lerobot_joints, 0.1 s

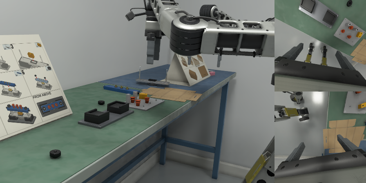R joints 77 78 -59 133 -79 105 -34, 298 -292 170, 0 1 -100, 100 0 0, 110. L joints 87 13 -64 83 83 -115 67, 462 37 211, 0 0 -100, 0 -100 0, 110. Torso joints 405. Base. Camera 296 1073 331, 20 -96 -22, -98 -21 5
{"right_j1.pos": 77.1, "right_j2.pos": 78.4, "right_j3.pos": -59.4, "right_j4.pos": 133.4, "right_j5.pos": -79.1, "right_j6.pos": 104.6, "right_j7.pos": -34.0, "right_grip.pos": 100, "left_j1.pos": 86.7, "left_j2.pos": 13.1, "left_j3.pos": -63.9, "left_j4.pos": 82.6, "left_j5.pos": 83.1, "left_j6.pos": -114.7, "left_j7.pos": 67.2, "left_grip.pos": 100, "t1.pos": 405.2, "forward.pos": 0.0, "left.pos": 0.0, "turn_left.pos": 0.0}

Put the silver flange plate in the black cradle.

{"right_j1.pos": 77.1, "right_j2.pos": 77.9, "right_j3.pos": -59.5, "right_j4.pos": 133.3, "right_j5.pos": -79.3, "right_j6.pos": 104.9, "right_j7.pos": -33.8, "right_grip.pos": 100, "left_j1.pos": 86.7, "left_j2.pos": 13.2, "left_j3.pos": -63.8, "left_j4.pos": 82.5, "left_j5.pos": 83.1, "left_j6.pos": -114.7, "left_j7.pos": 67.0, "left_grip.pos": 100, "t1.pos": 405.2, "forward.pos": 22.8, "left.pos": 0.9, "turn_left.pos": 3.7}
